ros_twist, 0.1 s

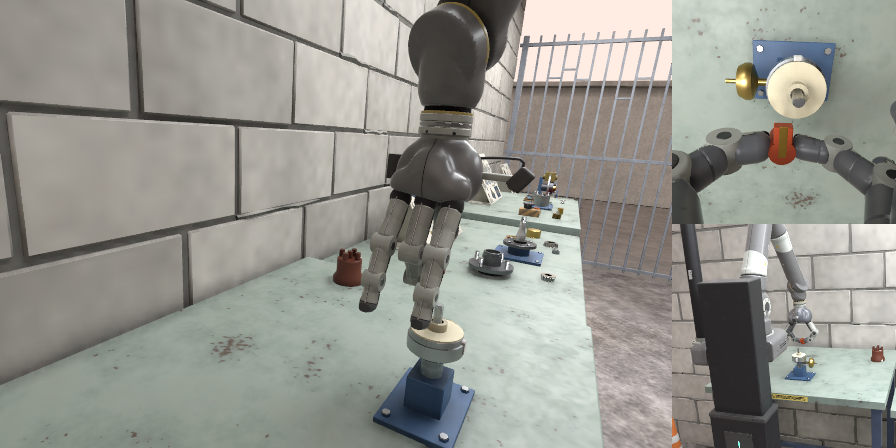R 423 -68 170, 1 0 -100, 3 100 0, 14, tips 0 -21 157, 30 100 175, 0 16 159, -30 98 175. Base. Camera 297 406 345, 47 -85 -23, -87 -49 6

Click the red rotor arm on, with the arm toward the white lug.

twist: {linear: {x: -0.050, y: 0.032, z: -0.044}, angular: {x: 0.00, y: 0.00, z: 0.00}}
gripper: {position: 0.000}
thumb: {thumb_x: 0.000, thumb_y: 0.000, thumb_z: 0.000}
index: {index_x: 0.000, index_y: 0.000, index_z: 0.000}
middle: {middle_x: 0.000, middle_y: -0.011, middle_z: -0.007}
ring: {ring_x: 0.000, ring_y: -0.034, ring_z: 0.009}
cmd_vel: {linear: {x: 0.000, y: 0.000}, angular: {z: 0.00}}
